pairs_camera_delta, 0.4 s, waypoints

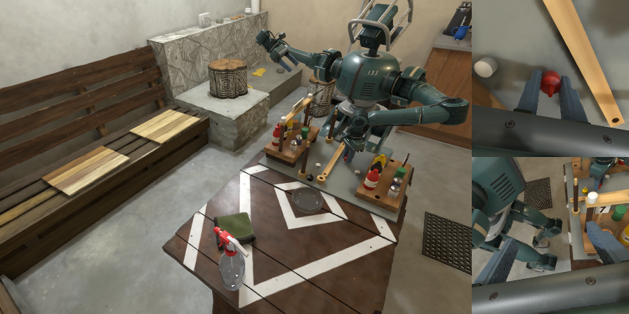R 289 -462 1272, 74 68 3, -49 56 -67, 92. L 516 5 1161, 3 78 63, -18 -61 77, 24. Base. Camera 784, -3 -78 -63

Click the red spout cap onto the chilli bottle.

R: position x=+0 y=+0 z=+0 | L: position x=+10 y=-16 z=-153 rotation rx=-0.6 ry=-21.2 rz=-17.2 grip=-23 | base forward=+0 left=+0 turn_left=+0.0
